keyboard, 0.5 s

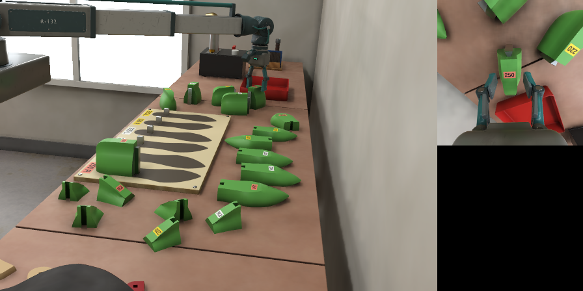R 169 412 1865, 0 100 0, -83 0 55, 52. Camera 493, 2 33 94, 100 -5 0

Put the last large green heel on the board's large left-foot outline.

> x40
